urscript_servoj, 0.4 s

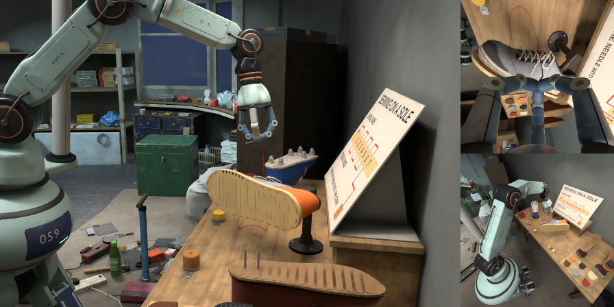R joints -34 32 75 -17 63 57, 524 291 281, 18 -10 -98, 94 -27 20, 0, tips 0 -6 133, 5 5 133, -5 5 134. Torso joints 278. Base. Camera 875 -725 505, -38 89 -23, 92 39 0
servoj([-0.5892, 0.5524, 1.3012, -0.2969, 1.0966, 0.9948])
rq_move(255)
set_thumb([0.000, -0.006, 0.133])
set_index([0.005, 0.005, 0.133])
set_middle([-0.005, 0.005, 0.134])
set_torso([0.278])
set_base([0.000, 0.000, 0.0000])

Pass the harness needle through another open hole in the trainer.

servoj([-0.5690, 0.6409, 1.3541, -0.3003, 0.9992, 1.1424])
rq_move(245)
set_thumb([0.000, 0.007, 0.123])
set_index([-0.010, -0.006, 0.118])
set_middle([0.012, -0.006, 0.118])
set_base([0.000, 0.000, 0.0003])
